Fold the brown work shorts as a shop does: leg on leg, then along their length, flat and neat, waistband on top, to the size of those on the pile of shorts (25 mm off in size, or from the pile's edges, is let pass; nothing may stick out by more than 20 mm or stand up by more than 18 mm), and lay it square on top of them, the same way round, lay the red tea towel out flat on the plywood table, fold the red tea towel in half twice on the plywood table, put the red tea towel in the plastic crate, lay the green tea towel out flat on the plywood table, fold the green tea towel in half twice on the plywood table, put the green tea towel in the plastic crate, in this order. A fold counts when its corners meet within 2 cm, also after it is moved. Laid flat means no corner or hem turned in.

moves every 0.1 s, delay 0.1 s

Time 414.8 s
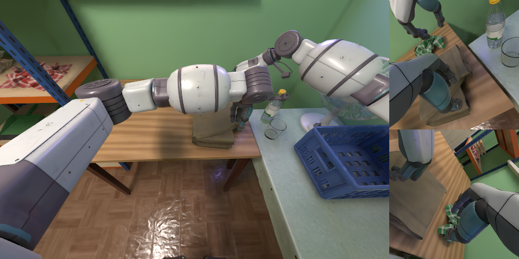C551 R558603407499591541400498503045t521525653i530590655m506591655e641561292 L552620353500598479501479402045t521475653i530409655m506409654e436567328 E500552

L507511526e510500501
L507515523e509501500
L506516518
L503517511
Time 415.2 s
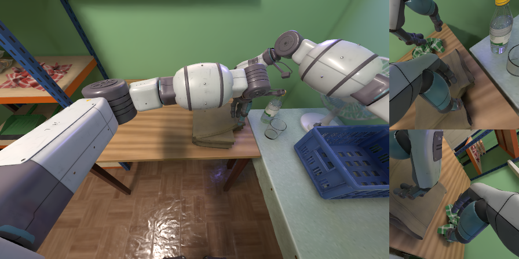C551 R558604407499591541400498503045t521525653i530590655m506591655e641561292 L555624364500598478501478402045t521475653i530409655m506409654e440568328 E500552

L502518505
L501516501
L501512500
L500507500
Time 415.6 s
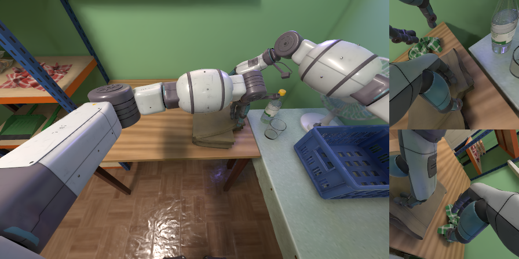C551 R558604407499591541400498503045t521525653i530590655m506591655e641561292 L556631367500598479501479402045t521475653i530409655m506409654e441571327 E500552

hold
hold
hold
L500501500
L500502500
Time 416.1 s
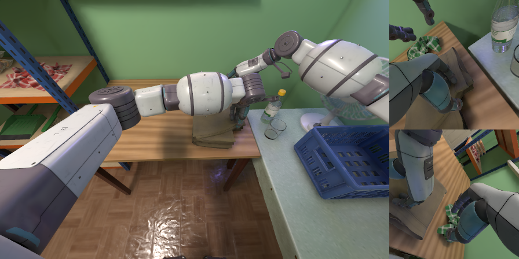C551 R558604407499591541400498503045t521525653i530590655m506591655e641561292 L556633367500598479501479402045t521475653i530409655m506409654e441572327 E500552

L500503500
L500503500
L500503500
L500503500
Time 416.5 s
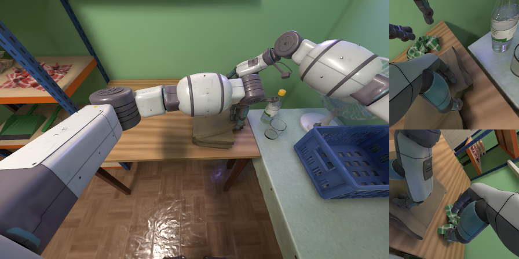C551 R558604407499591541400498503045t521525653i530590655m506591655e641561292 L556634367500598479501479402045t521475653i530409655m506409654e441573327 E500552

L500503500
L500503500
L500503500
L500503500
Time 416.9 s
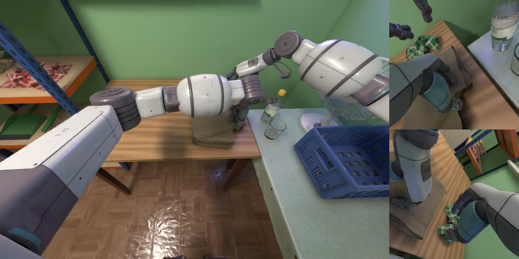C551 R558604407499591541400498503045t521525653i530590655m506591655e641561292 L556635367500598479501479402045t521475653i530409655m506409654e441574327 E500552

L500503500
L500503500
L500503500
L500503500
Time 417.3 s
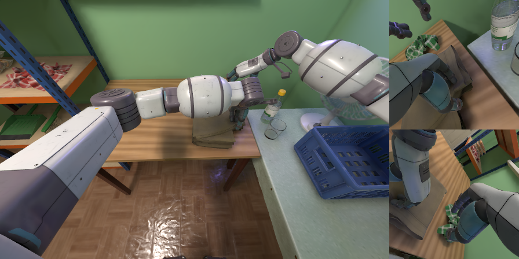C551 R558604407499591541400498503045t521525653i530590655m506591655e641561292 L556636367500598479501479402045t521475653i530409655m506409654e442574326 E500552

L500503500
L500504500
hold
L500500500
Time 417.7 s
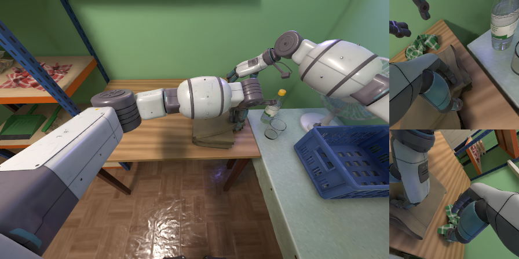C551 R558604407499591541400498503045t521525653i530590655m506591655e641561292 L556637367500598479501479402045t521475653i530410654m506409654e442575326 E500552

hold
Lm500499501
hold
hold
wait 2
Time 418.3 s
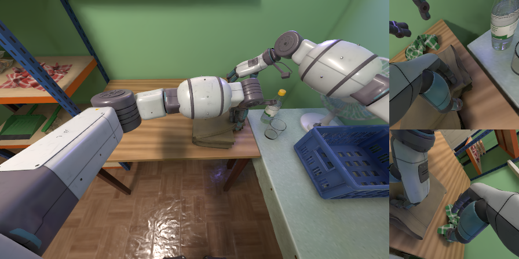C551 R558604407499591541400498503045t521525653i530590655m506591655e641561292 L556637367500598479501479402045t521475653i530410654m506409655e442575326 E500552

L501501500
L503502500
L505502499i500499501
L505501499
L505501499
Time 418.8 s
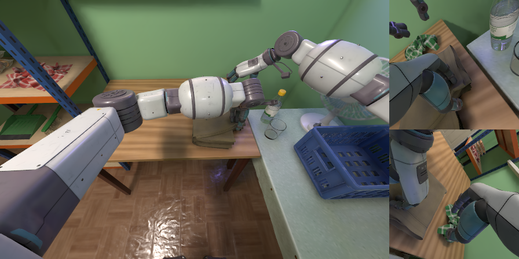C551 R558604407499591541400498503045t521525653i530590655m506591655e642561292 L557637367500598479501479402045t521475653i530409655m506409655e443575326 E500552

L505502499i500499500
L506502499
L506501499
L506501499
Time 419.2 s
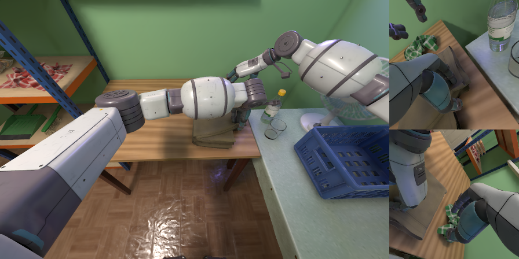C551 R558604407499591541400498503045t521525653i530590655m506591655e642561292 L559637367500598479501479402045t521475653i529409655m506409655e444575326 E500552

L505502499i501499500
L504502499
hold
Li501499500
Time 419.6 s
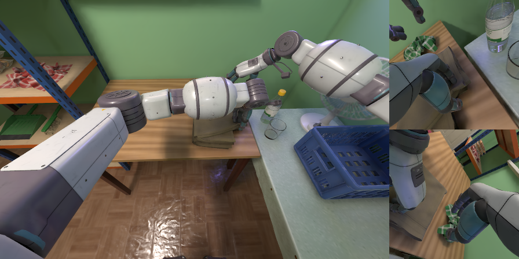C551 R558604407499591541400498503045t521525653i530590655m506591655e641561292 L560637367500598479501479402045t521475653i529409655m506409655e446575326 E500552

hold
L501501499
L500501497m500500499
L500501495
L500501493i501500500
L500501491
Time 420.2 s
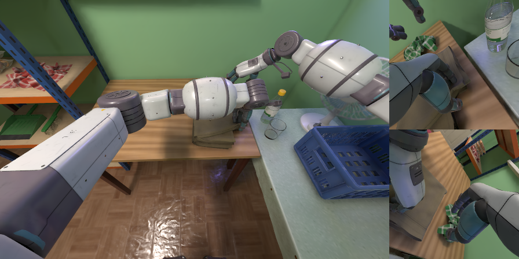C551 R558604407499591541400498503045t521525653i530590655m506591655e641561292 L560637366500598480501480402046t521475653i530407655m506409654e446575326 E500552

L500501489i501502500
L500501489m500500501
L499501489i500503500
L499501489i499503499
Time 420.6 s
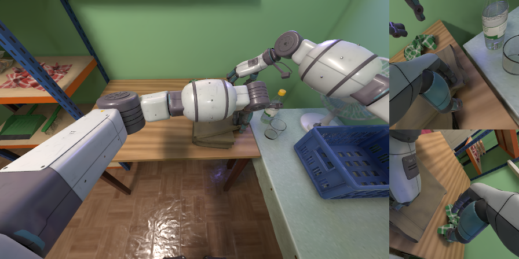C551 R558604407499591541400498503045t521525653i530590655m506591655e641561292 L560637362501598480501480402046t521475653i531407655m506409654e445576326 E500552

L499501489i499503499e498499500
L500501490i499503500
L499500490i500503500
L499499491
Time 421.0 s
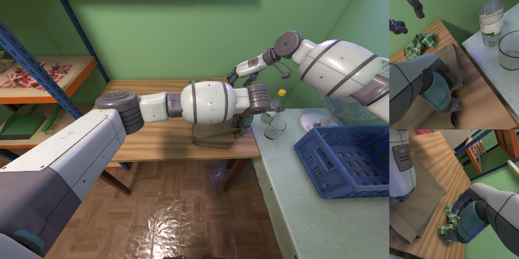C551 R558604407499591541400498503045t521525653i530590655m506591655e641561292 L559637358501598480501480402046t521475653i530409655m506409655e444576326 E500552

L499493492
L498487493
L493481493
L487478493i500499500
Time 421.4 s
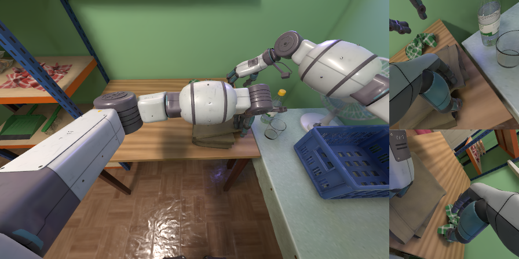C551 R558604407499591541400498503045t521525653i530590655m506591655e641561292 L558634354501598479501479402044t521475653i530411654m506409655e443576326 E500552

L479479489499498501500e481490502
L472483485499495501500e477492501
L468489485499492500500i500499500e474498498
L466495486498491500500e472503495
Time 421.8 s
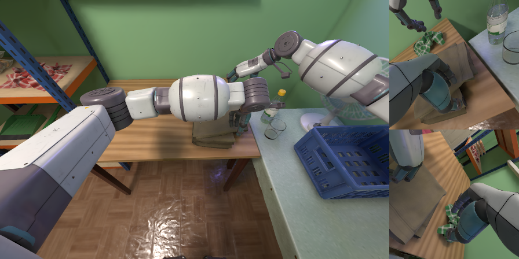C551 R558604407499591541400498503045t521525653i530590655m506591655e641561292 L549626349501598479505479402045t521475653i530410654m506409655e435573326 E500552

L465500488497491500500e472505493
L466505490497492500500e472506492
L470508492497493500500
L475509494498495501500
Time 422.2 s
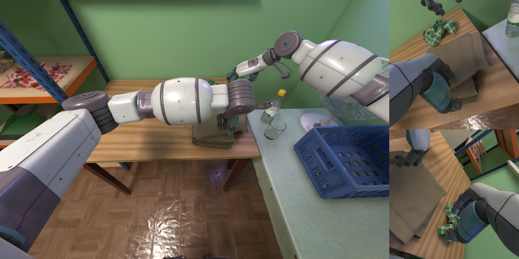C551 R558604407499591541400498503045t521525653i530590655m506591655e641561292 L536626345505597477517476404045t521475653i530409654m506409655e423575324 E500552

L484509496
L491508498500499501500
L497505499
hold
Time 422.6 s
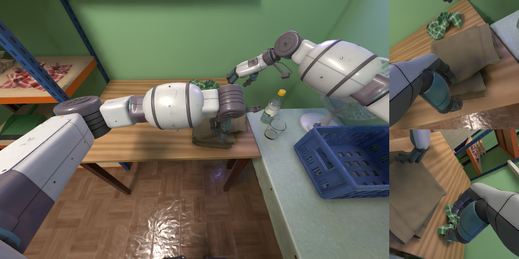C551 R558604407499591541400498503045t521525653i530590655m506591655e641561292 L530629343505597476520475405045t521475653i530409654m506409655e417577321 E500552

hold
hold
R497503498499500500500t500497500i500504500m500504500 L496497500501502500500t500503500i500497500m500497500
R494506497497500500500t500493500i500507500m500507500 L492494499502503500500t500507500i500493500m500494500
R490509495496500501500t500490500i500510500m500510500 L488491499503505500500t500510500i500490500m500491500
